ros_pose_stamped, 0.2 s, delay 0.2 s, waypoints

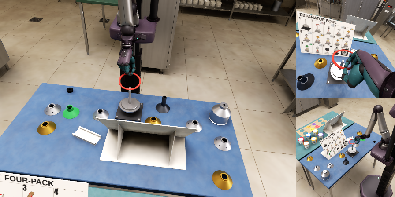R 427 87 235, 12 35 -93, 94 -34 0, 0, tips 18 36 106, 19 54 108, 6 44 64, -10 42 57, -22 41 52. Base. Camera 1306 211 893, -73 -2 -68, -9 99 7
pose: {position: {x: 0.4275, y: 0.0871, z: 0.2354}, orientation: {x: -0.803, y: -0.565, z: -0.153, w: 0.108}}
gripper: {position: 0.0000}
thumb: {thumb_x: 0.0176, thumb_y: 0.0358, thumb_z: 0.1059}
index: {index_x: 0.0191, index_y: 0.0538, index_z: 0.1084}
middle: {middle_x: 0.0064, middle_y: 0.0444, middle_z: 0.0644}
ring: {ring_x: -0.0104, ring_y: 0.0422, ring_z: 0.0572}
little: {little_x: -0.0219, little_y: 0.0414, little_z: 0.0521}
base: {forward: 0.0000, left: 0.0000, turn_left: 0.000}

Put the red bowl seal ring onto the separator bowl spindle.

pose: {position: {x: 0.4375, y: 0.0880, z: 0.1954}, orientation: {x: -0.803, y: -0.565, z: -0.153, w: 0.108}}
thumb: {thumb_x: 0.0177, thumb_y: 0.0389, thumb_z: 0.1057}
index: {index_x: 0.0194, index_y: 0.0488, index_z: 0.1055}
middle: {middle_x: 0.0063, middle_y: 0.0445, middle_z: 0.0651}
ring: {ring_x: -0.0106, ring_y: 0.0425, ring_z: 0.0572}
little: {little_x: -0.0215, little_y: 0.0414, little_z: 0.0519}
base: {forward: -0.0002, left: 0.0002, turn_left: 0.000}
